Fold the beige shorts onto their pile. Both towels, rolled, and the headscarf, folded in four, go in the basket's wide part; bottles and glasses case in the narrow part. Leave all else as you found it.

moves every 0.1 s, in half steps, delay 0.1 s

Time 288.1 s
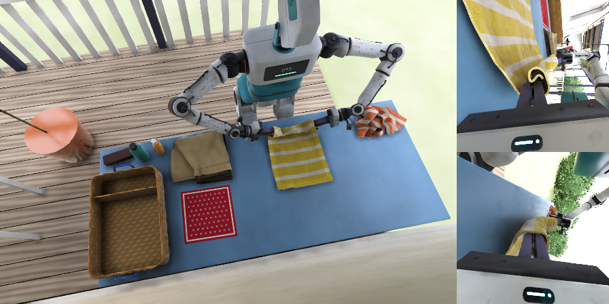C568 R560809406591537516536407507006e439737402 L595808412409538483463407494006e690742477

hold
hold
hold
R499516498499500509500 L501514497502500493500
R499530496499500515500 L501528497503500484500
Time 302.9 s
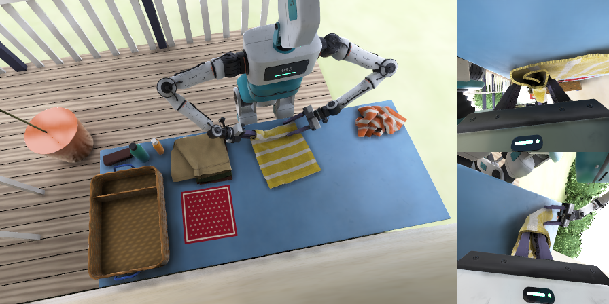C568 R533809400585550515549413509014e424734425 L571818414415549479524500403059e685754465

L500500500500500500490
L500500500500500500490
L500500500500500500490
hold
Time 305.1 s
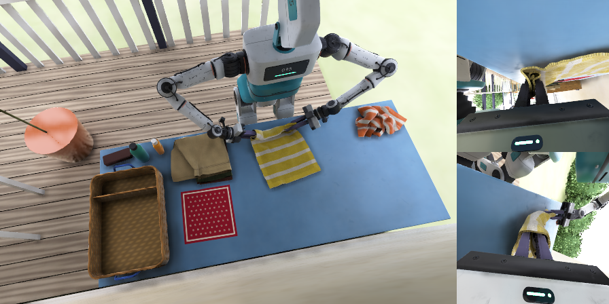C568 R533809400585550515549413509014e424734425 L571817415415548479524500403011e686754466

R500500500500500500500
hold
hold
hold
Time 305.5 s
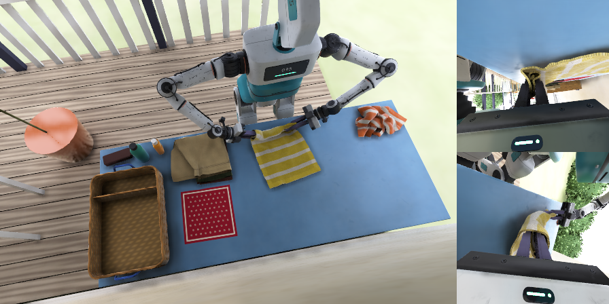C568 R533809400585550515549413509012e424734425 L571817415415548479524500403011e686754466

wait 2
R499502498 L509500497
R496502495 L521498493
R496502495 L524496490500502500500
R498504494 L525494492
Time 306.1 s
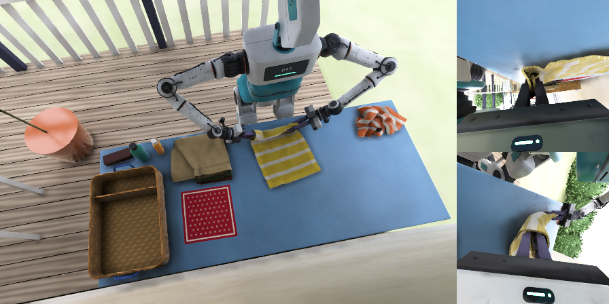C568 R533809400585550516549413509012e424734425 L574817413415548479523500403011e686754469

R498506494e498506501 L525494492
R496504495e498510505 L525496492500502500500e503492509
R496500495 L526496491
L531498492500502500500
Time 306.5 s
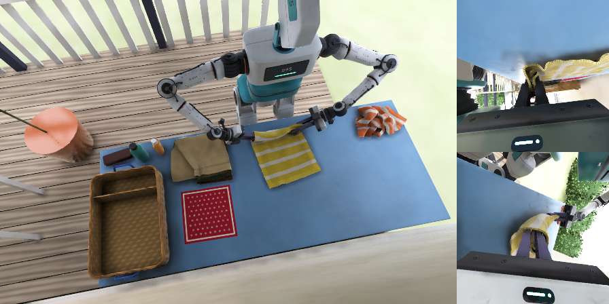C568 R532810399585550515549413509011e424735425 L580816411415548480522500403011e687752472

R499500496 L533500493500504500500
R500498494 L533500493
R500498494e501504502 L533500493500502500500
R499498496e499506504 L533500493500504500500
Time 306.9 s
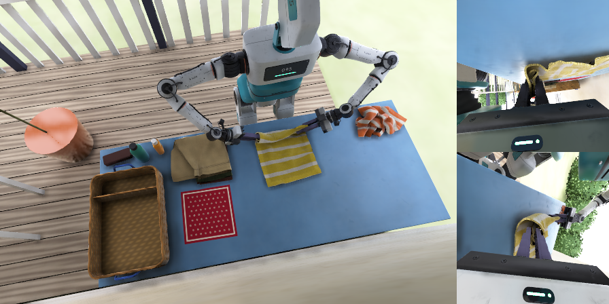C568 R532810398585550515549413509011e424735425 L587816410414548482520500402011e688751475

R499498496e498506505 L533500491e499498504
R498498494 L533500491500502500500e501490504
L533500493500502500500
R499500496 L532500493500504500500
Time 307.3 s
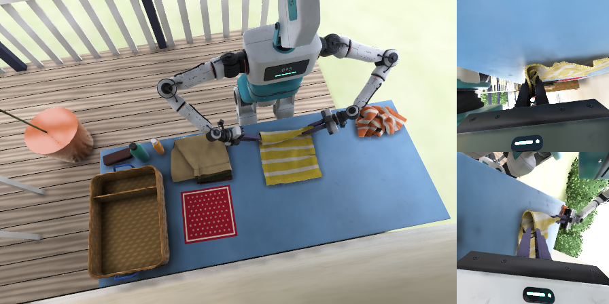C568 R532809397585550515549413509011e424736425 L594816408414548484519500402011e688750476

L518500496
hold
L500500500
hold
R500500500493496498540
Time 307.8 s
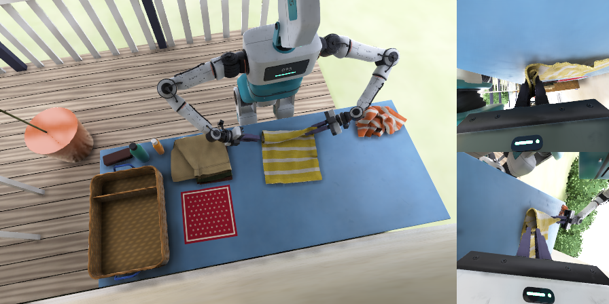C568 R532809396585550515549413509011e424736425 L597816407414548485517500402011e688750476

R500500500462478494540
R500500500430460488540
R500500500416450484540
R500500500413448485540
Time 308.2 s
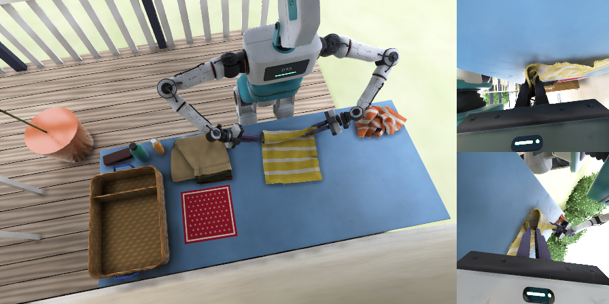C568 R532809396585550516534425556030e424737426 L597816407414548485517500402011e688750476

R500500500410448484540
R500500500412448484540
R499500498413450485540
R500500500413450485520
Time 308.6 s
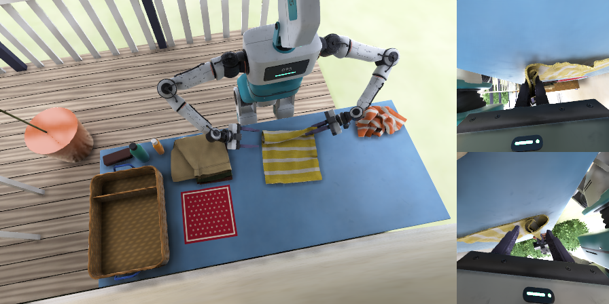C568 R532809396585550515496477597092e423738426 L597816407414548485517500402011e688750476

R500500500412448484500
R500500500412448484500
R500500500413448485500
R500500500413448485500
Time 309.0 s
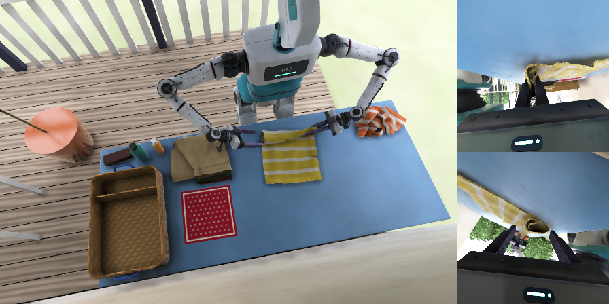C568 R532809396585550515460543581092e423738427 L597816407414548485517500402011e688750476

R500500500412450484500
R500500500412450484500
R500500500412448484500
R500500500413448485500
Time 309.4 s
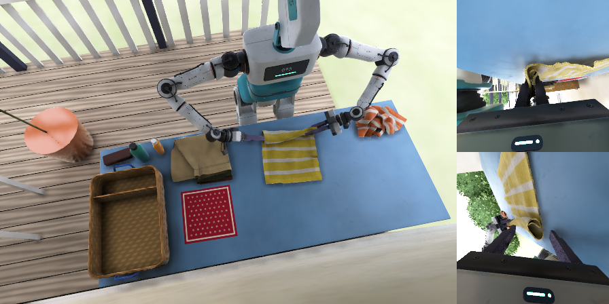C568 R532809396585550515448584517092e423739427 L597816407414548485517500402011e688750476

R500500500413448485500
R500500500412448484500
R500500500412448484500
R500500500412450484500
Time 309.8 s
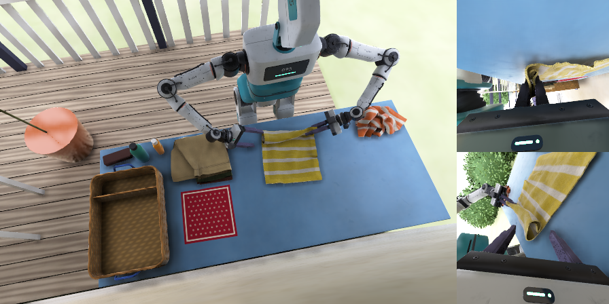C568 R532809396585550515466575443092e423740428 L597816407414548485517500402011e688750476

R500500500412450484500
R500500500413448485500
R500500500413448485500e500496494
R500500500419452485500
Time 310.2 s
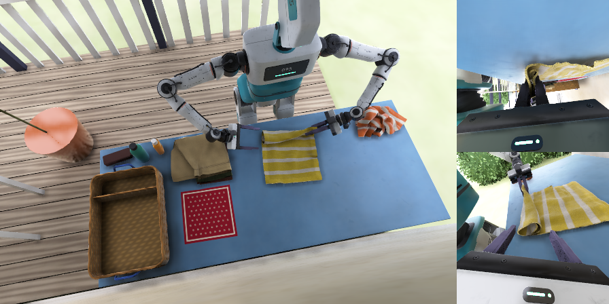C568 R532809396585550515504523403092e423739428 L597816407414548485517500402011e688750476

R500498500448470490500
hold
R500500500
hold
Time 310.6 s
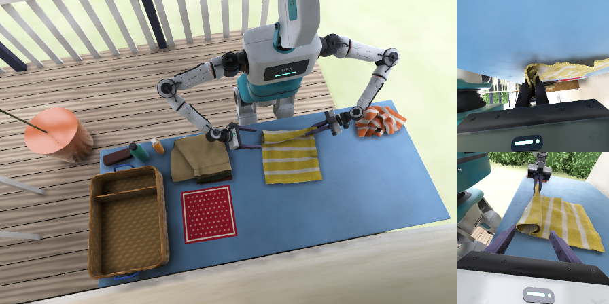C568 R531809396585550515518500402092e423739428 L597816407414548485517500402011e688750476

R506500500500500500500
R531502511
R556504523499500498500
R569504529
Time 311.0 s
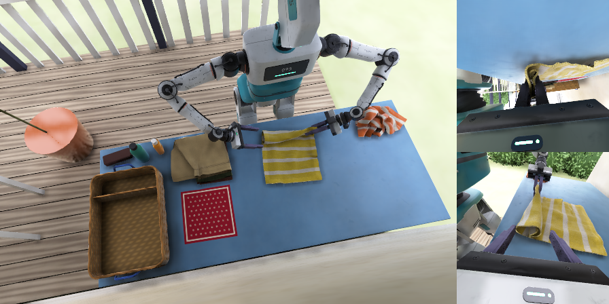C568 R538810399586549515518499402092e425741424 L597816407414548485517500402011e688750476

R567504528501500497500
R558510520
R548518511
R545522508
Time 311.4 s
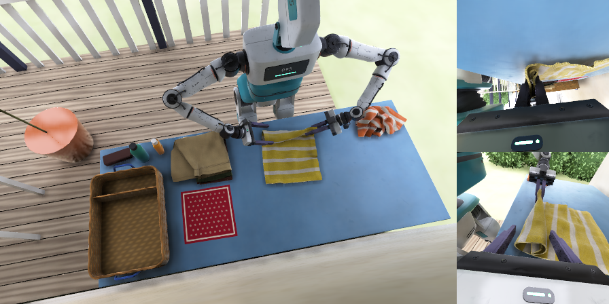C568 R551812403586548516518500402092e430745415 L597816407414548485517500402011e688750476

R542524507
R532524506
R520524504e519510476
R509514501
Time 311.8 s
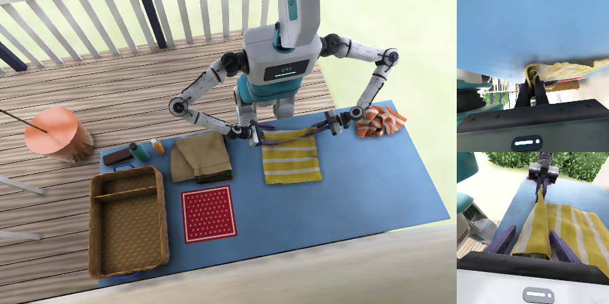C568 R558817405586548516518500402092e436749408 L597816407414548485517500402011e688750476

R502504499
hold
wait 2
R501500497500500500460
R501500496500500500460
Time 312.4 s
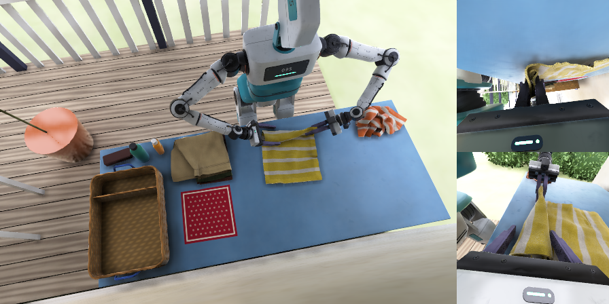C568 R559818404586548515518500402092e436749408 L597816407414548485517500402011e688750477

R501500497500500500460
R500500500500500500460
R500500500500500500490
R500500500500500500494
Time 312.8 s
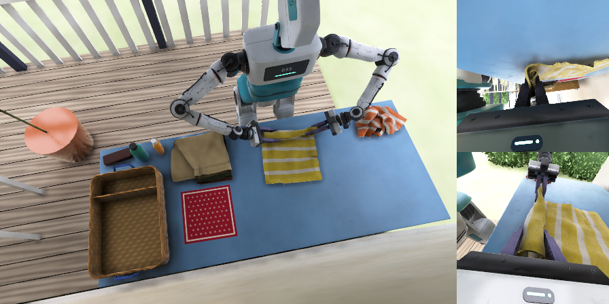C568 R559818404586548515518500402051e436749408 L597816407414548485517500402011e688750477

hold
hold
hold
hold
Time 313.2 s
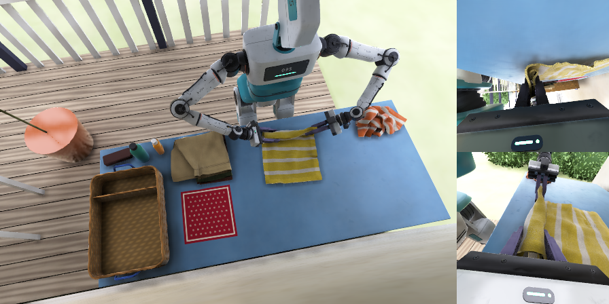C568 R559818404586548515518500402045e436749408 L597816407414548485517500402011e688750477

hold
hold
R499500498500500500460
R501500496500500500490
R499502496500500500490
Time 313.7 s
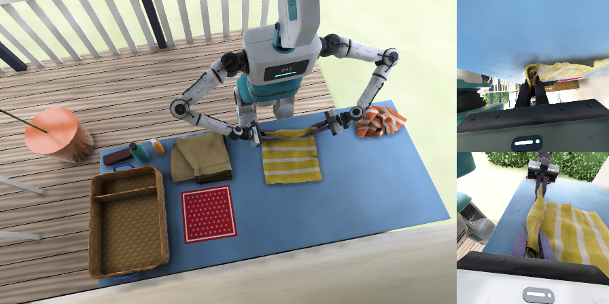C568 R559818404586548515518500402011e436749408 L597816408414548485517500402011e688750476

R499502498500500500495
R500502500500502500492
R501500502500500500490
R498500501501500502490
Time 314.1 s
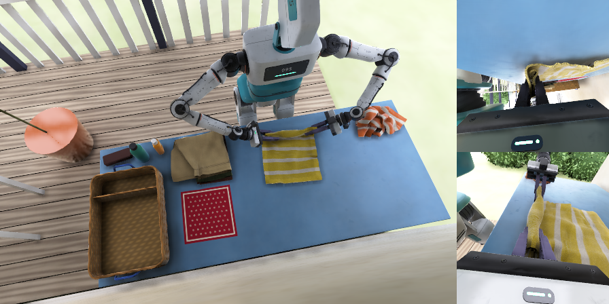C568 R559818404586548515518500402011e436750408 L597816407414548485517500402011e688750476

R499500498498500501494
R500500500500500500490
R500500500500500500490
R500500500500500500490
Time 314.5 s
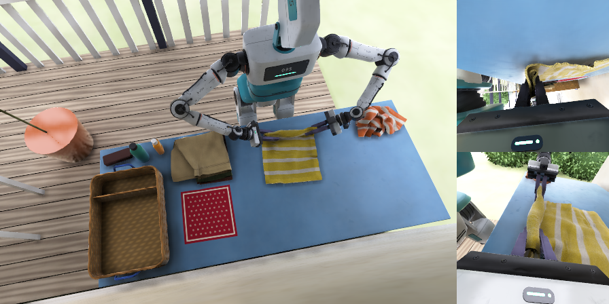C568 R559818404586548515518500402012e436749408 L597816407414548485517500402011e688750477

R500500500500500500494
R500500500500500500494
R500500500500500500492
R500500500500500500492
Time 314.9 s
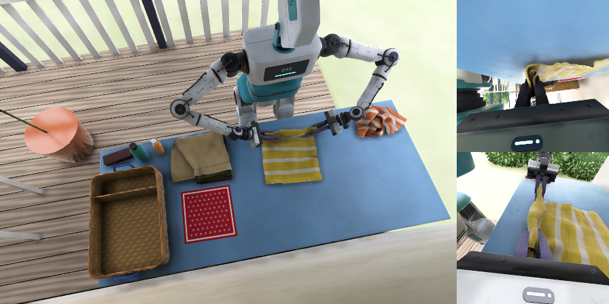C568 R559818404586548515518500402011e436749408 L597816407414548485517500402011e688750477

R500500500500500500494
R500500500500500500494
R500500500500500500494
R500502500500500500494
R499502498500500500494
R499500498500500500494
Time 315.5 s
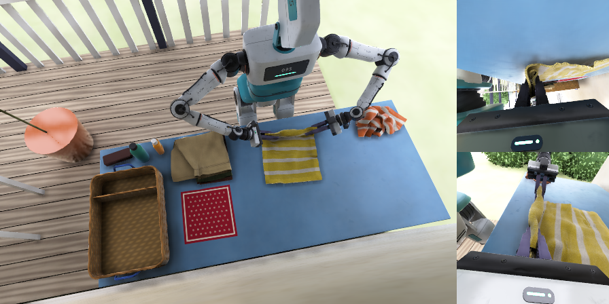C568 R559818403586548515518500402012e436750408 L597816407414548485517500402011e688750477

hold
hold
R499486498501500496500 L500488500499500504500
R499470496501500491500 L500474500499500509500
R501464496501500491500 L500470500499502509500
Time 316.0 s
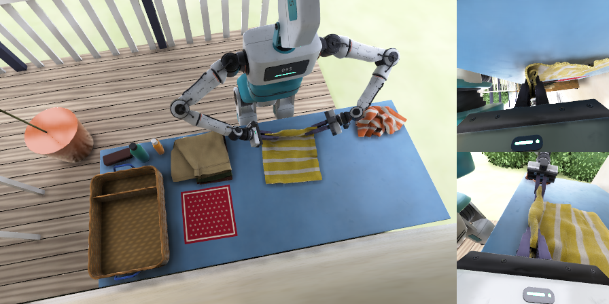C568 R559816403587546516518500402011e435750410 L597814407413546484518500402011e688750477

R501464496501500489500 L502470499499502511500
R500464494501500489500 L502470499498500511500
R498466494502500489500 L501472502497500510500
R499478498 L501484502498500507500
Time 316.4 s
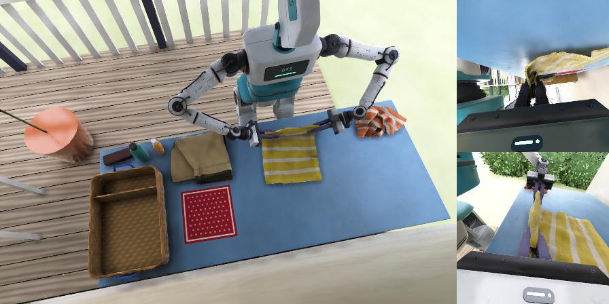C568 R559808402591539516518499402011e433750413 L597807407410539484517500402011e689749479

L502494499
hold
R499500498 L500500500
hold
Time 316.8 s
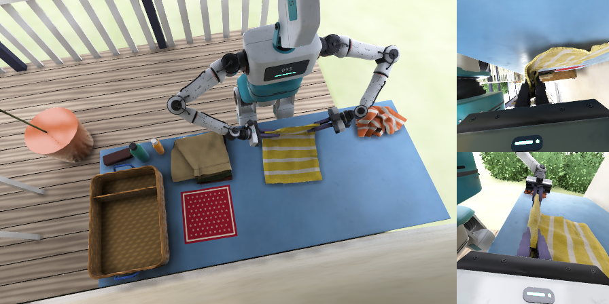C568 R559806402591537516518500402011e432750413 L597806407409537484518500402011e689749480

R500500500511506502500 L500500500513496502500
R500500500543520509500 L501500502545484508500
R500500500570530512500 L501500502570472512500
R500500500580532513500 L500500500580468513500
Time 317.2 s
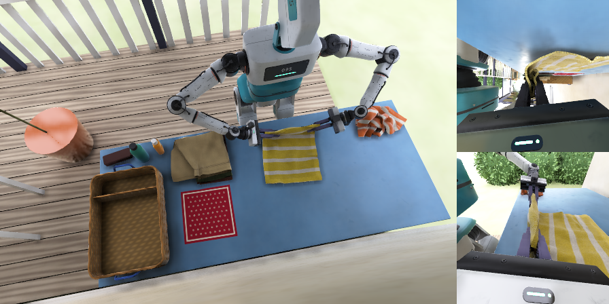C568 R559806402591537516505529404011e433749412 L597806408409537484528529408010e689749479

R500500500581532515500e506480487 L502500499583466514500e504486492
R499500498581534515500 L502500499581466515500
R497500499581534515500 L502500499580466513500
R498500501581534515500 L502502499583466514500
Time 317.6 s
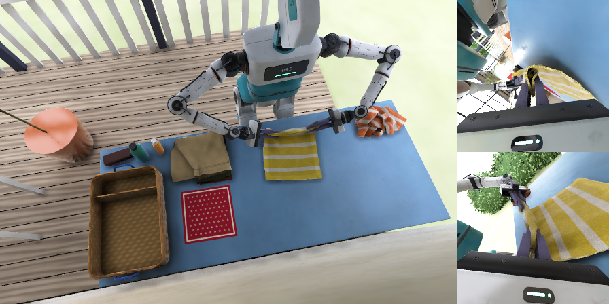C568 R559806402591537516479578441011e434746410 L597806408409537484540578452010e689747478

R497500499581534515500 L502500499581466515500
R497502499581534515500e506478487 L504500499581466515500
R497502499581534515500 L504500499582466512500
R497502497582534516500 L504502501582466512500
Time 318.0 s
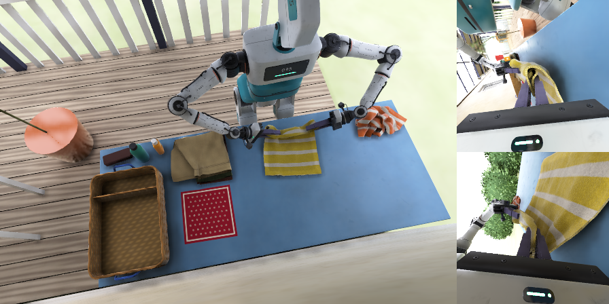C568 R560806402591537516462592502011e436742407 L596806407408537485535592516010e689746477

R495502498582534516500 L504502501580466513500
R495502498581536515500 L506500500581466515500
R495502498582536516500 L508500497583466514500
R495502498582534516500 L508502499582466512500
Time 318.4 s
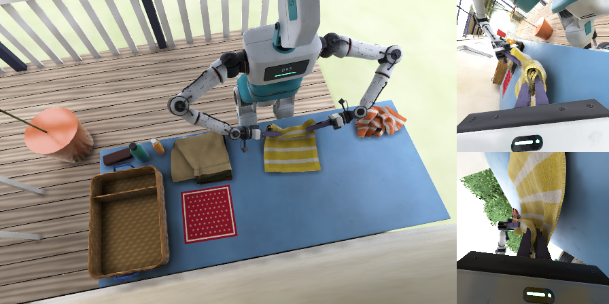C568 R560806402591537517461567563011e438738404 L596806408408536485514567573010e689745476

R494502496582534516500e502484495 L508502499582464510500
R493502498582534516500e498492501 L508502499582464512500
R493502498582534516500e495496504 L508500497582466512500
R495502498582534516500 L508502499582466512500e501502508
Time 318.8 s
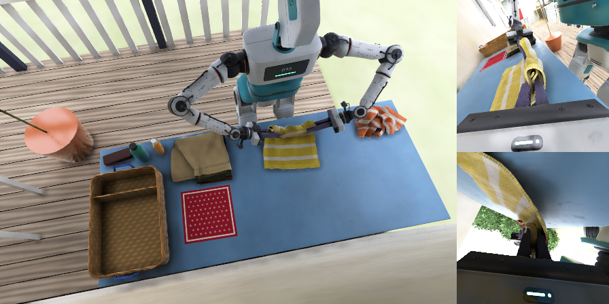C568 R560806402591537517477512597011e438737403 L596806408408536485488512599010e689744475

R494502496582534516500e499496503 L508502499582466512500e501502510
R495502498580534517500e495500504 L506502500582466512500e499502504
R495504498582534516500e498496501 L506500498582466512500
R495502498582534516500e498494501 L506502500580466513500
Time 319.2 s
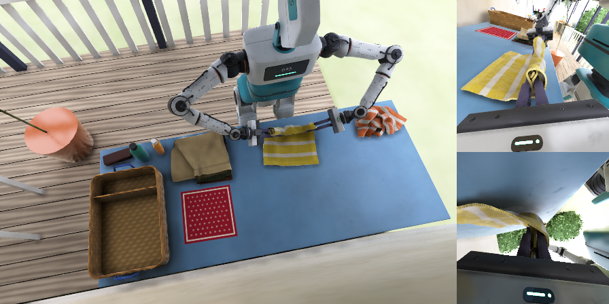C568 R560806402592537517503452588011e438737403 L596806408408537484467451581009e689744476

R495502498582534516500e497498503 L506500500580466513500
R496502499582532516500 L506500498582466512500e500502506
R496502501581532515500e502498499 L504500499582466512500
R498500501581532515500e499504503 L504502501580466513500
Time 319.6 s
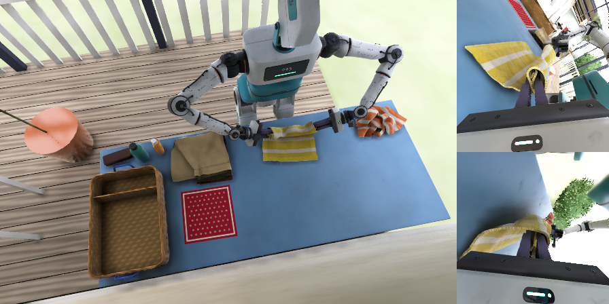C568 R559806402591537516528413540011e438736403 L597806408409537484460413528009e689744476

R498500501568528513500 L504500499567472511500
R498500501536516507500 L504500499538484506500
R498500501511504502500
hold
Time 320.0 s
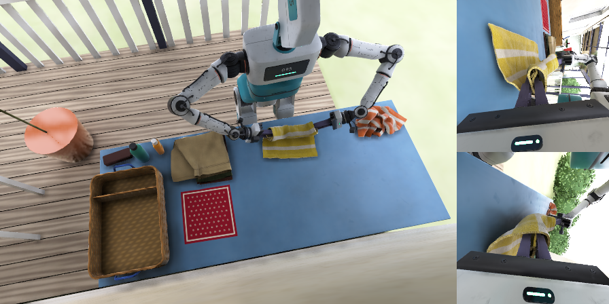C568 R559806402591537516537407507011e439736403 L597806408408537484464407494009e689743476

hold
hold
R498518501499500509500 L502518499501500491500
R498536501497500516500 L502536499501500485500
R498544501498500518500 L503544501502500480500
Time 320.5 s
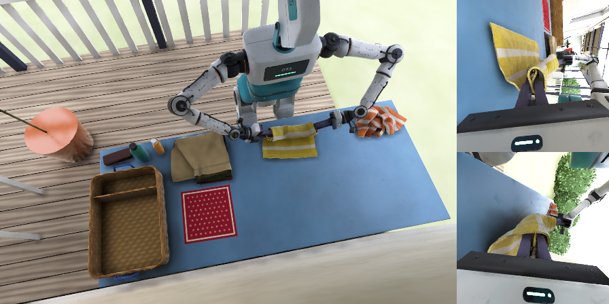C568 R559809402590541516540409507011e440735401 L597808408410541485460409493009e689743474

R498542501498500518500 L503542501502500480500
R498526501498498511500 L503524501
R498510501498498505500 L504510501500500494500
hold
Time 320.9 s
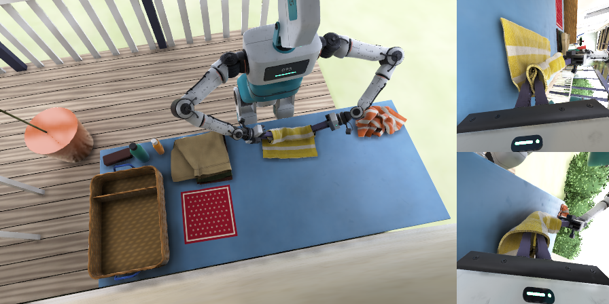C568 R559815402586549515548413508011e444734398 L597815408414549485452413492009e689743473

hold
R498500501499500503510
R498500501499500503507
R498500501498498501500
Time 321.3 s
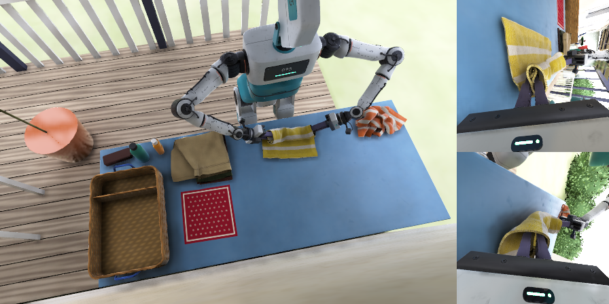C568 R559815402586550515549413508011e444734398 L597815408414550486451413492009e689743473

hold
hold
R498500501498500501497
hold
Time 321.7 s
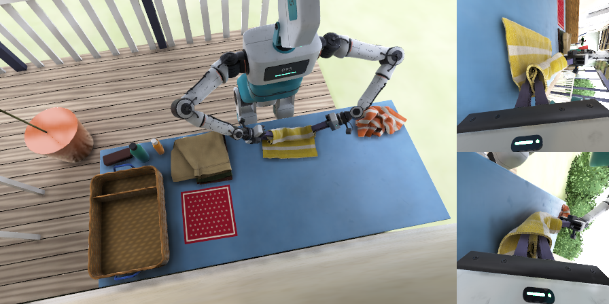C568 R559815402585550515549413509016e444734398 L597815408415550485451413492009e689743473

R500500500
hold
hold
L500500500
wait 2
R485498499
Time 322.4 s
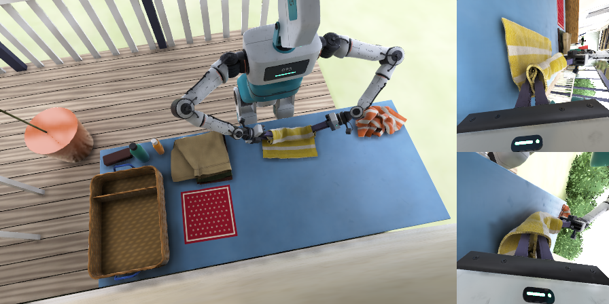C568 R559815402585550515549413509016e444734398 L597815408415550485451413492009e689743473

R471496495
R464496493
R462498494
R461498492e477488525
